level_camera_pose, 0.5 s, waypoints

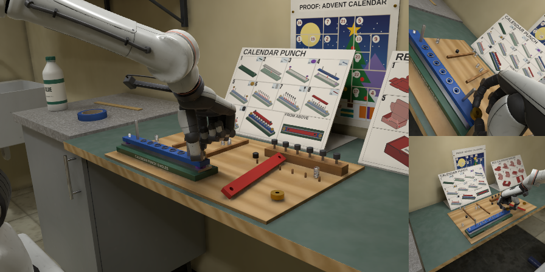R -21 314 899, 2 100 3, 42 -4 91, 5, tips 14 47 155, 34 84 157, 9 63 98, -14 59 88, -31 58 80. Base. Camera 1229, -1 28 96, 100 5 0
R495579475502600503542496591005t500500500i500500500m500500500r500500500l500500500 B500500500

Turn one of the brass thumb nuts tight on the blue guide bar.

R495579475502600503542496591000t510496500i491502500
